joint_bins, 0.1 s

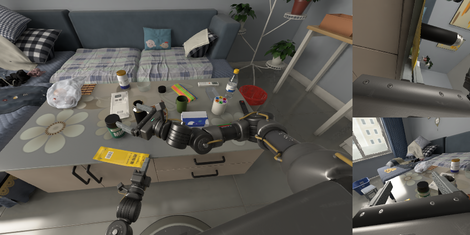R joints 58 29 -90 123 29 -40 -134, 541 30 725, 71 71 0, 71 -71 0, 102. L joints -10 3 -30 97 2 3 -91, 483 14 459, 88 -47 -1, 1 1 100, 2. Torso joints 401. Base. Camera 127 -24 1098, 67 -21 -71, -30 -95 0

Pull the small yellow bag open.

128 128 128 128 128 128 128 213 128 128 128 128 128 128 128 0 128 128 128 128
